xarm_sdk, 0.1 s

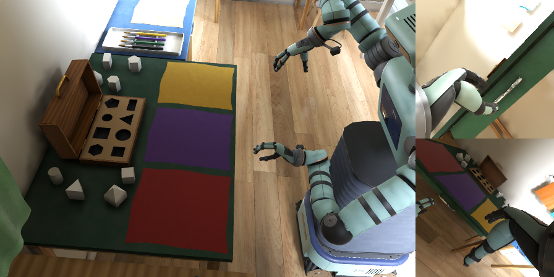R 467 -145 1002, 0 0 -100, 100 0 0, 81, tips 13 -10 103, 18 89 104, 3 90 105. L 545 37 762, 86 -2 -50, -50 1 -86, 40, tips 13 -13 105, 18 -65 105, 4 -65 105. Base. Camera 750 801 1728, -2 -65 -76, -100 -3 5
right.set_servo_cartesian([466.5, -144.6, 1001.8, -179.8, 0.0, 90.0])
right.set_gripper_position(850)
right.move_thumb(12.6, -10.3, 103.3)
right.move_index(17.8, 89.0, 104.3)
right.move_middle(3.4, 89.6, 105.3)
left.set_servo_cartesian([544.9, 36.5, 761.5, -120.2, 0.1, -91.1])
left.set_gripper_position(418)
left.move_thumb(12.7, -13.2, 104.6)
left.move_index(17.7, -65.5, 105.2)
left.move_middle(3.6, -65.2, 104.8)
base.move(0.0, 0.0, 0.0)

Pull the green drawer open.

right.set_servo_cartesian([466.5, -144.5, 1001.6, -179.8, 0.1, 90.0])
left.set_servo_cartesian([554.3, 22.5, 748.8, -116.1, -0.1, -91.6])
left.set_gripper_position(421)
left.move_thumb(12.2, -12.6, 104.1)
left.move_index(17.7, -65.7, 105.2)
left.move_middle(3.6, -65.3, 104.8)
base.move(0.1, 0.0, 0.0)
